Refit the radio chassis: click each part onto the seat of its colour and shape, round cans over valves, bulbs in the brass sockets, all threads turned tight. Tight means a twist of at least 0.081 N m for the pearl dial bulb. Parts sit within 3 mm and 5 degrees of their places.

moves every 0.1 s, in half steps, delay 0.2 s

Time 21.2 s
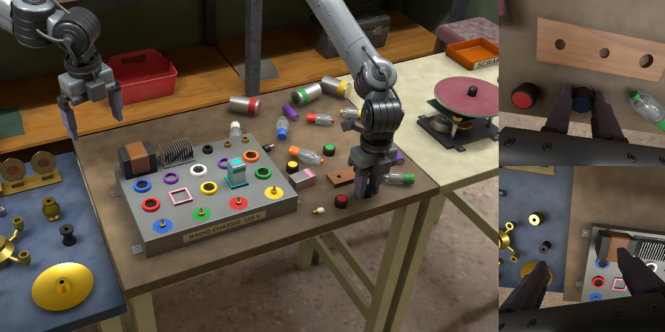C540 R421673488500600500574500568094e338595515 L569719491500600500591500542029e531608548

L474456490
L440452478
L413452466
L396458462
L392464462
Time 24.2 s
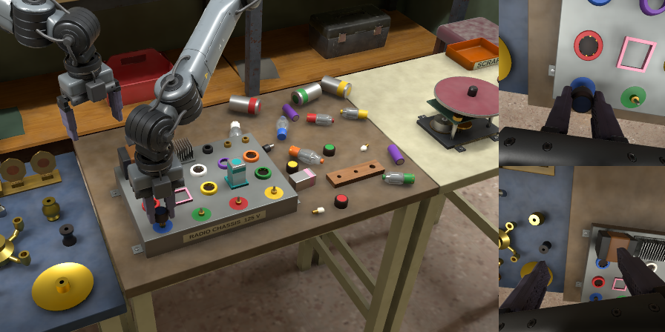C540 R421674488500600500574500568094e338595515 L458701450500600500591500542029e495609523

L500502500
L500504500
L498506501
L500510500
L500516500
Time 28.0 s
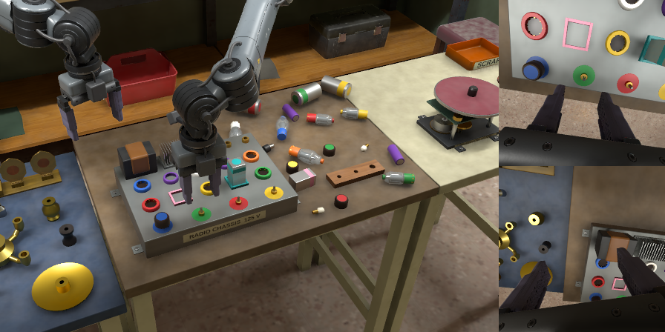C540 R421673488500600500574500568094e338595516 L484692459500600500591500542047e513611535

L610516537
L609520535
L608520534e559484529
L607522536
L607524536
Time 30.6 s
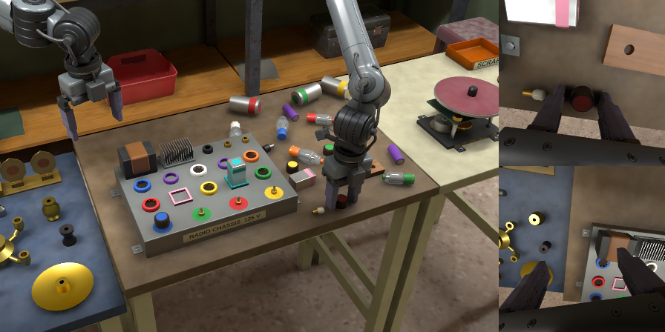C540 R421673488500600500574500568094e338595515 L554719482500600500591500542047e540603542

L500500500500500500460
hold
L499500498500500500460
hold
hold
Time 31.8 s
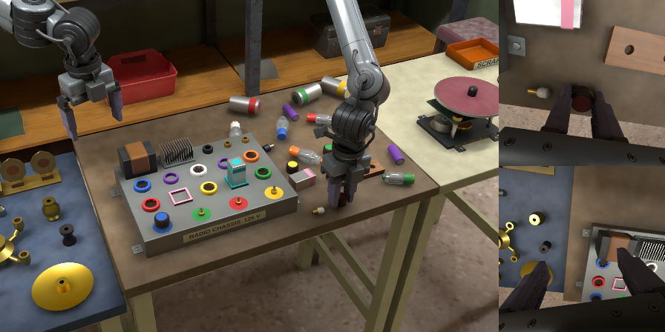C540 R421673488500600500574500568094e338595515 L552714481501600500591499542029e541603547

L407452476
L400460476
L397468475
L397474475
L396480473
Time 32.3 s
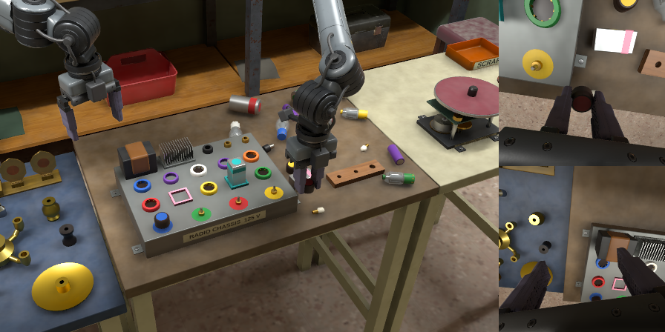C540 R421673488500600500574500568094e338595515 L527702476501600500591499542029e534607550

L397484475
L405490477
L420498480
L444510485e486502478
L466518492498500501500
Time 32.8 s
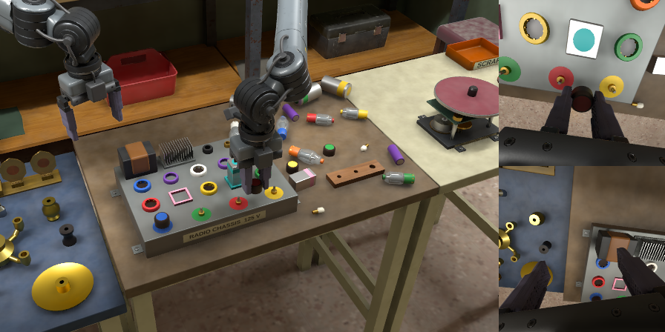C540 R421673488500600500574500568094e338595515 L501698469501600500591499542029e522611545

L486512496
hold
hold
hold
L500508500
L500514500
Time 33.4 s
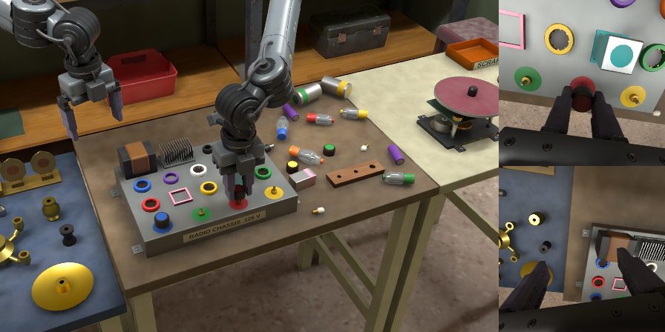C540 R421673488500600500574500568094e338595515 L496700468500600500591500542029e522611543

L500520500
L500522500
L500514500
hold
L500506500
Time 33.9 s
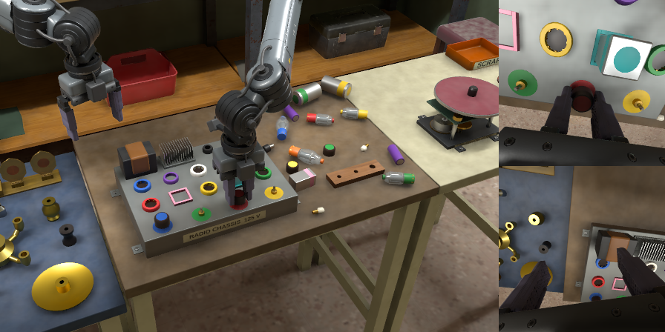C540 R421673488500600500574500568094e338595515 L496704468500600500591500542029e522610541

hold
L500508500
L500516500
L500524500
L500528500
hold
L500522500
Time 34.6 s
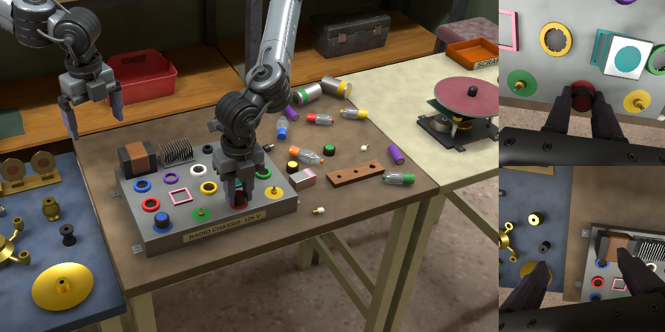C540 R421674488500600500574500568094e338595515 L496704468501600500591499541029e521610541

L500514500
L500506500
L500498500
hold
hold
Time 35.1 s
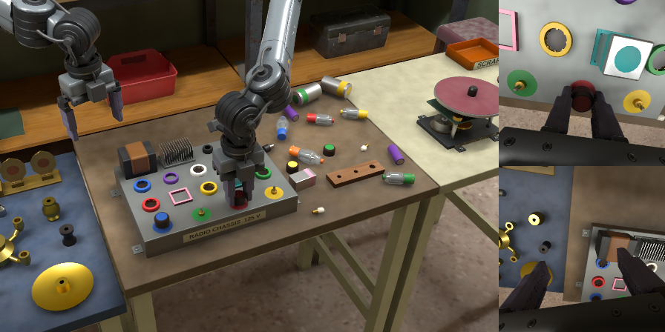C540 R421674488500600500574500568094e338595515 L496704468501600500591499541029e522611541

hold
L500498500499500503518
hold
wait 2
L500500500
L500500500500500500500
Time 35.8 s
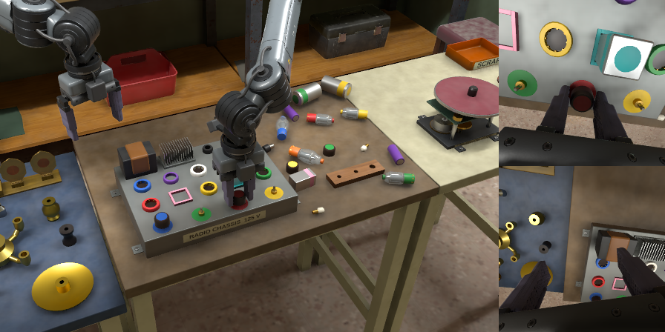C540 R421673488500600500574500568094e338595515 L496704468500600500591500541047e522611542

L500496500
L503472505
L510448515
L538446540e508502555
L564458570e518496574
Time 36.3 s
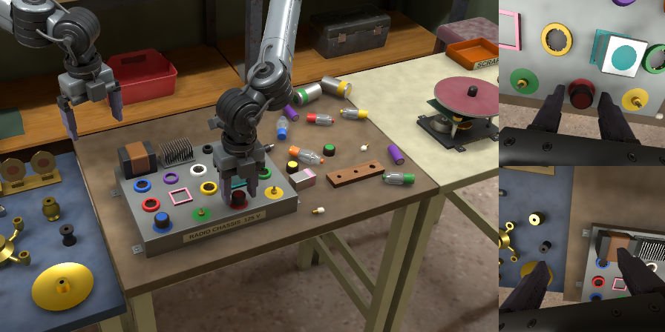C540 R421673488500600500574500568094e338595515 L497699469500600500591500541047e521611546

L581480588e532488585
L583500591e544478583
L583512591e553468578
L583518591
L583524591
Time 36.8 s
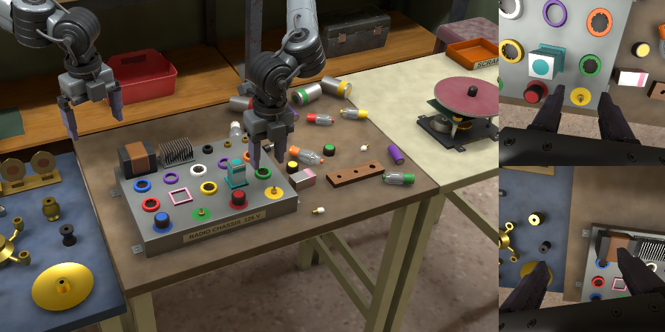C540 R421673488500600500574500568094e338595516 L515693489500600500591500541047e531606568

L582528590
L581530588
L579534584
L572536577
L564536570
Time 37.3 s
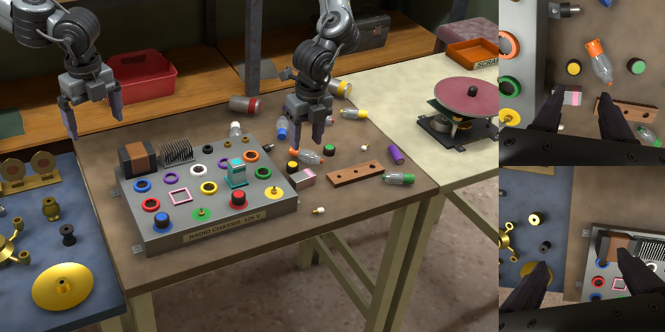C540 R421673488500600500574500568094e338595516 L538700514500600500591500541047e544594585

L548532553
L531526535
L514516517
hold
hold
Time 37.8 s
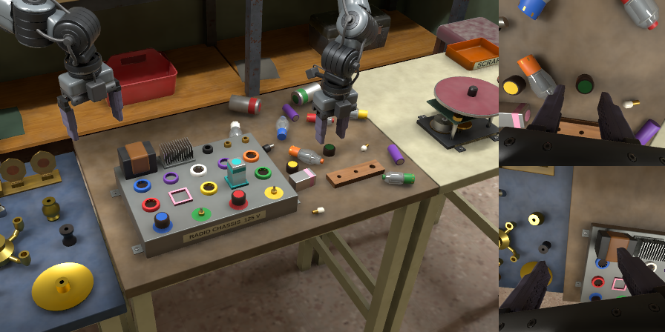C540 R421673488500600500574500568094e338595515 L552709529500600500591500541047e547590588

hold
L499514498
L498530497
L496536497
L498534501
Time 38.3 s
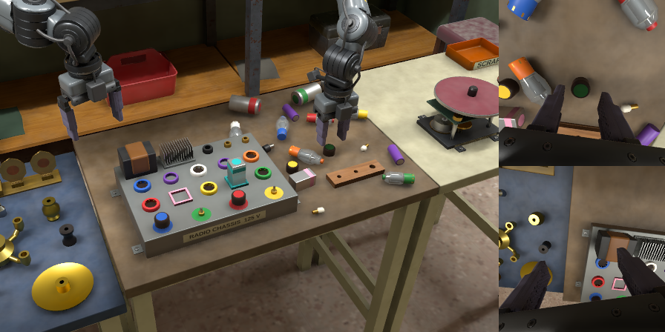C540 R421673488500600500574500568094e338595515 L552712529500600500591500541047e546592587

L500530500
L500522500
L499510498
hold
L501500502
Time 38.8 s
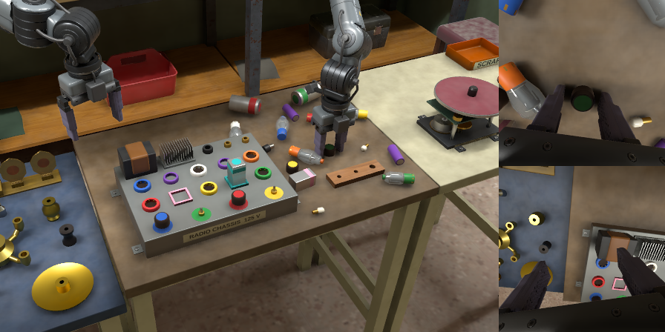C540 R421673488500600500574500568094e338595515 L552719529500600500591500541047e543595583

L501500502500498500460
L500500500500500500460
L500500500500500500460
hold
L500500500500500500464
hold
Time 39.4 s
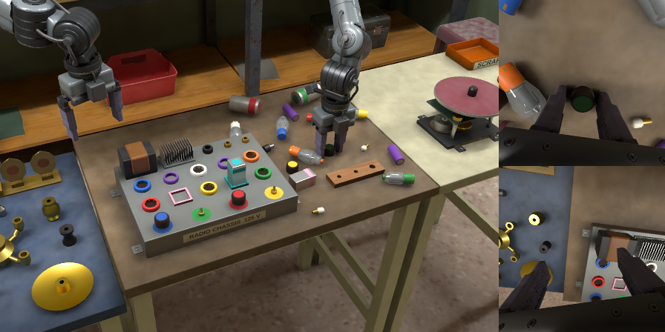C540 R421673488500600500574500568094e338595515 L552719529500600500591500542030e543595583

hold
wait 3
L496472497
L489442488
L469428469
L443426447e504496503
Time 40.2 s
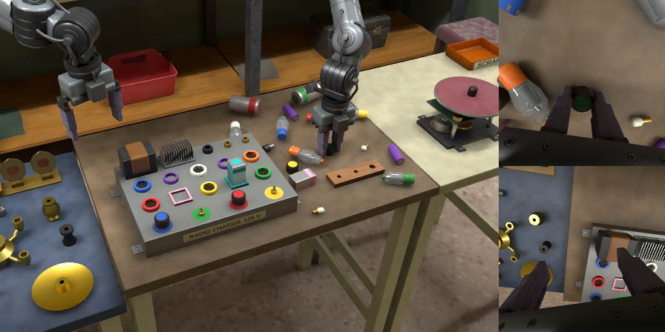C540 R421673488500600500574500568094e338595515 L551715528500600500591500542029e545593586

L424434430
L418444422
L414456420
L413462418
L413468418
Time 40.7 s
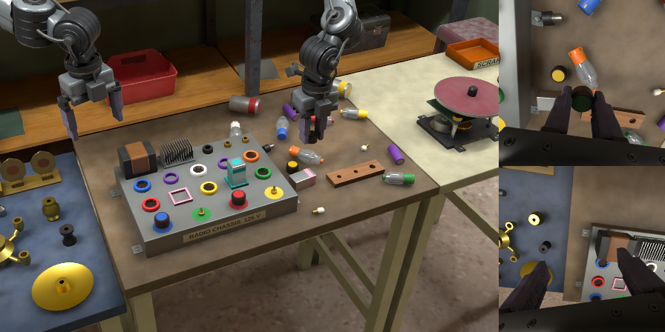C540 R421673488500600500574500568094e338595515 L533697511500600500591500542029e540598582

R500500500 L410472417
L410478417
L410482417
L409488415e444526416
L409494415e454518413
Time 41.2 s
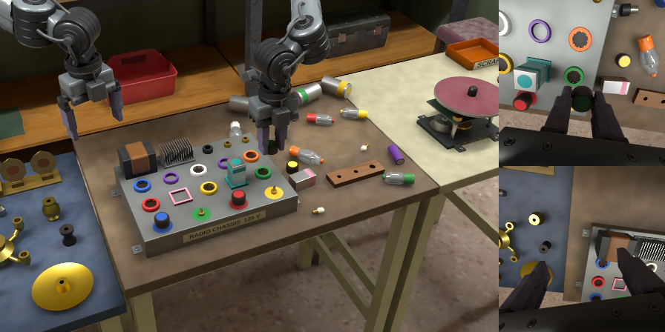C540 R421673488500600500574500568094e338595515 L508689488500600500591500542029e523610564

L411502414e462508411
L411512419e472500408
L422528429
L439544444
L466552468
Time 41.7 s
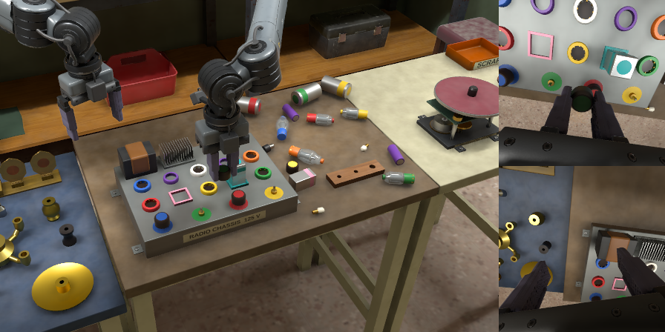C540 R421673488500600500574500568094e338595515 L483690465500600500591500542029e513612538

L489548488
L500530500
hold
hold
hold
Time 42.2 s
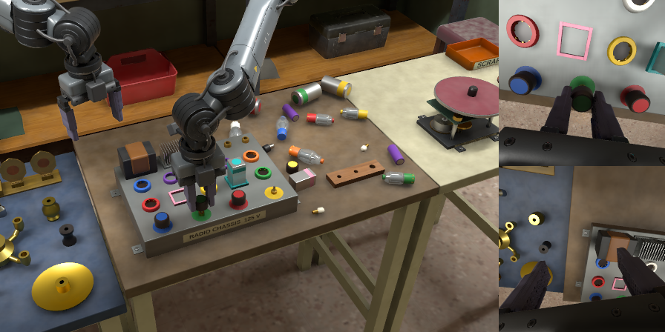C540 R421673488500600500574500568094e338595515 L477701459500600500591500542029e513610530

L500502500
L502504499
L502506499
L500510500
L498518501
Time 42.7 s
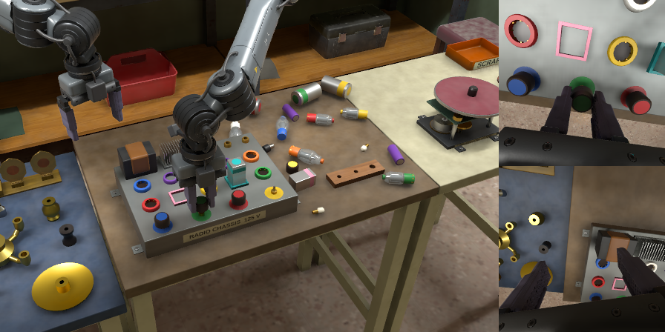C540 R421673488500600500574500568094e338595515 L477701459500600500591500542029e513610530

L500522500
L500514500
hold
hold
L500516500
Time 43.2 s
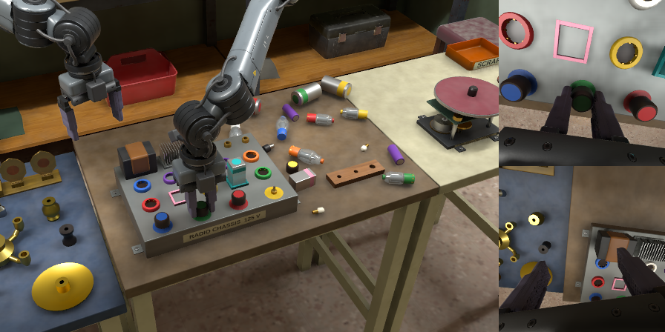C540 R421674488500600500574500568094e338595515 L477704459500600500591500542029e513610528

L500526500
L500528500
hold
L500522500
L500514500
L500506500
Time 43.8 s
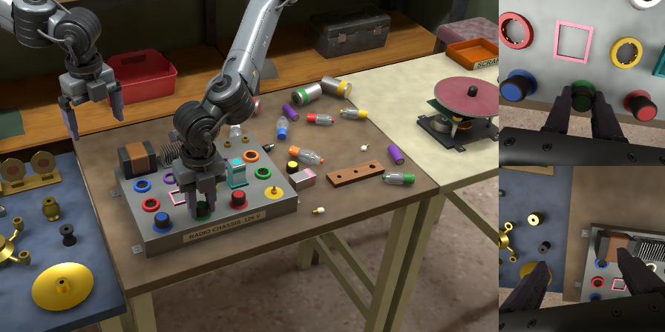C540 R421674488500600500574500568094e338595515 L477704459500600500591500542029e512610528

L502500499
L502498499
hold
hold
L502498499500500500518
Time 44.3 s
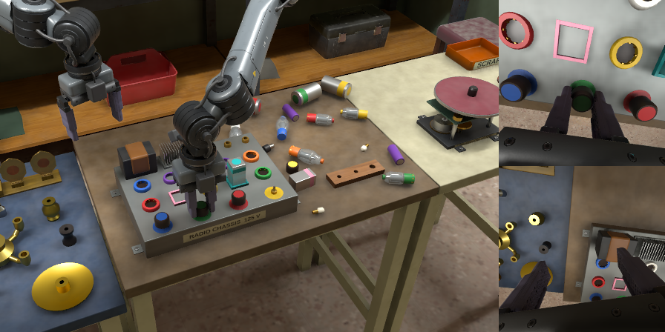C540 R421673488500600500574500568094e338595515 L477704459500600500591500542029e513610529

hold
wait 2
L500498500
hold
L499486503
L502458503500504500500e506502515
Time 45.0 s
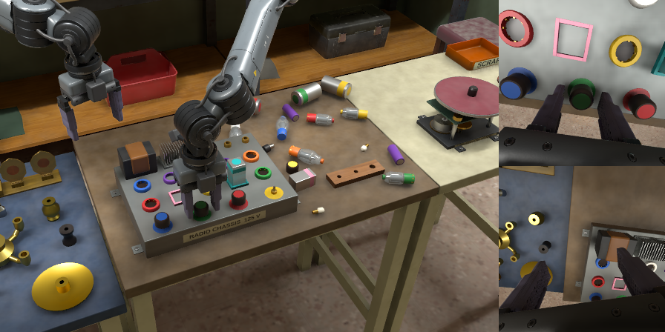C540 R421673488500600500574500568094e338595515 L477704459500600500591500542047e513610529

L518442520500510500500e515506535
L543440545501516502500
L566452569502520499500
L579470580502522499500
L583490584500522500500
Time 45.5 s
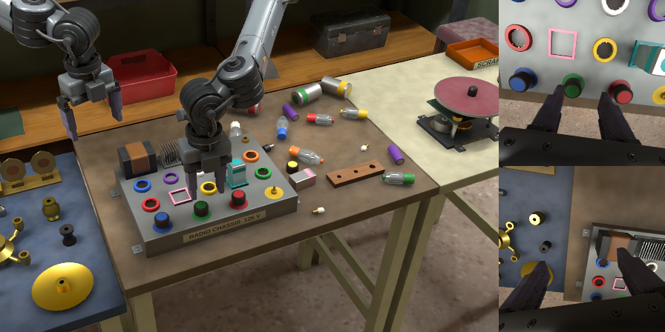C540 R421673488500600500574500568094e338595515 L483691466499600500594501533047e517612542

L587502587500520500500e570480576
L585512588502520499500
L582520585502522499500
L579530584500522500500
L580538582500520500500
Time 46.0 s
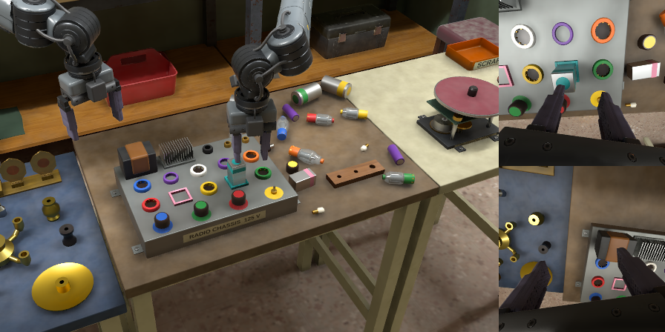C540 R421673488500600500574500568094e338595515 L506690489500600500599500513047e535605563

L570546573500518500500
L558554559500518500500
L542556543500514500500
L525552525500510500500
L510536510500506500500
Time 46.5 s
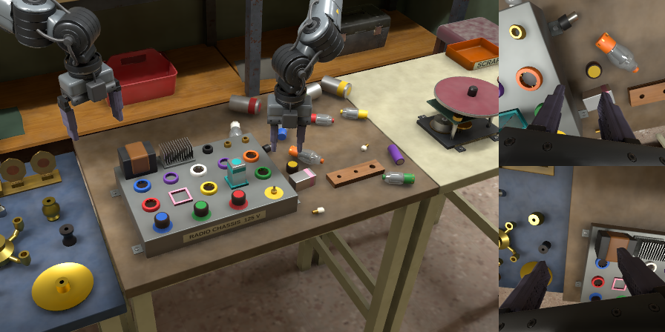C540 R421673488500600500574500568094e338595515 L526703509500600500600500495047e549595574

L502516503
hold
hold
hold
L500514500
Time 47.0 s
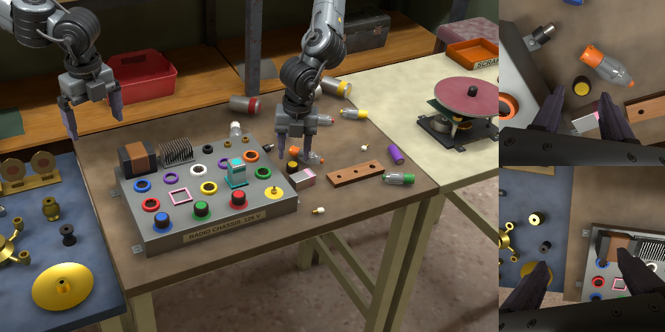C540 R421673488500600500574500568094e338595515 L528709511500600500600500491047e548596573

L500528500
L497534499
L500534500
L502528499
L500522500
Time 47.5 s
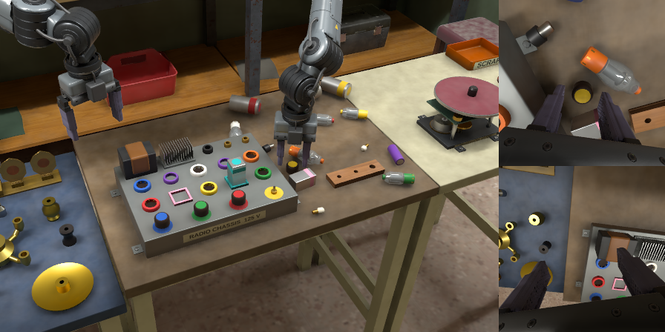C540 R421673488500600500574500568094e338595515 L528716512500600500600500491047e546598570

L500512500
hold
hold
L500500500500500500460
L500500500500502500460
L500500500500502500460
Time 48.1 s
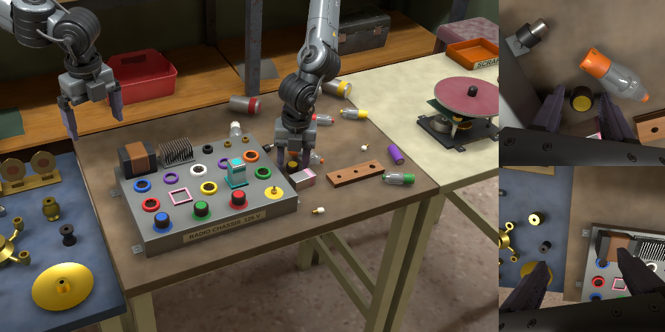C540 R421673488500600500574500568094e338595515 L528719511500600500600500491047e544599569

L500500500500500500460
L500500500500500500468
hold
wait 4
L497472495
L493446483
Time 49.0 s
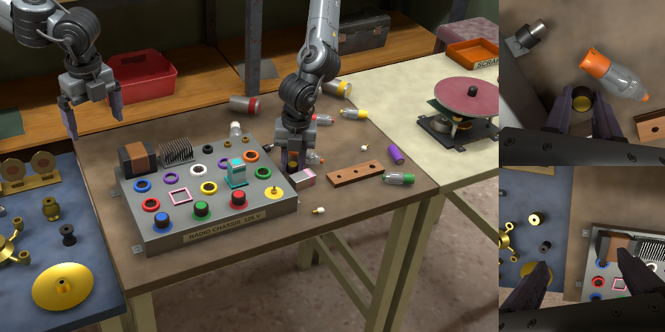C540 R421673488500600500574500568094e338595515 L528719511500600500600500490029e545599569

L486434458
L475432429
L467440408
L466454402e473528430
L465470405e469526423
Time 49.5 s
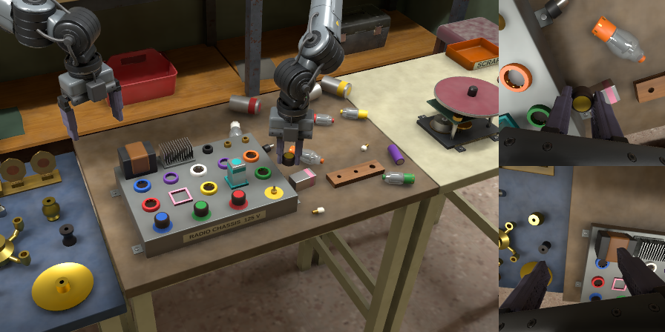C540 R421674488500600500574500568094e338595515 L522702497500600500600500490029e544600565

L468484415e469522428
L478502439
L487516464
L496514484
hold
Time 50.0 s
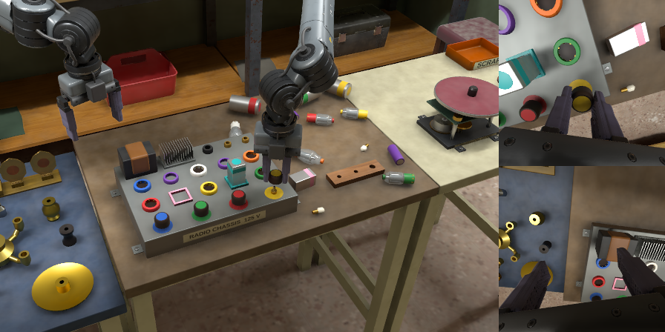C540 R421673488500600500574500568094e338595515 L515700477500600500600500490029e537605548

L500500500
hold
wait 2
L500502500
L501504502
L500506500
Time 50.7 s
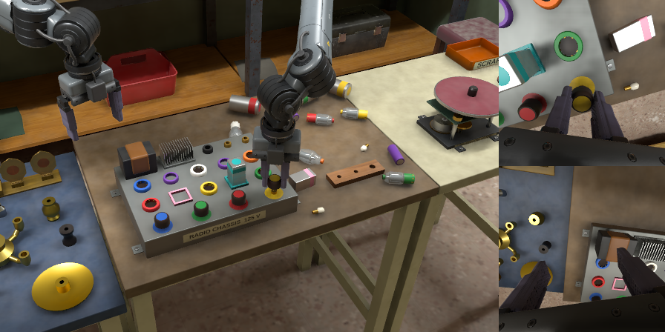C540 R421673488500600500574500568094e338595515 L515701477500600500600500490029e537605548

L500512500
L500518500
L500522500
L500514500
hold
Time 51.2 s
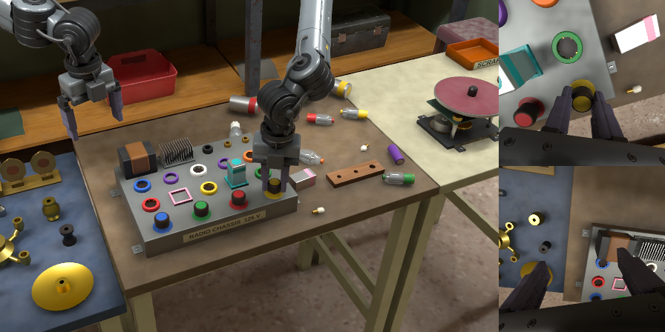C540 R421673488500600500574500568094e338595515 L515704477500600500600500490029e537606546

hold
L500516500
L500524500
L500528500
hold
L501522502
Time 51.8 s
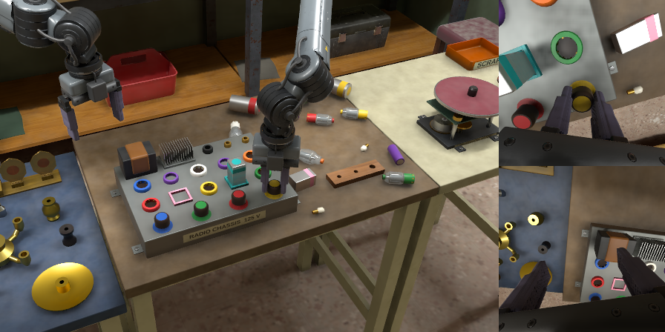C540 R421674488500600500574500568094e338595515 L515704477500600500600500490029e536605546

L496500497
hold
hold
hold
hold
L498498497
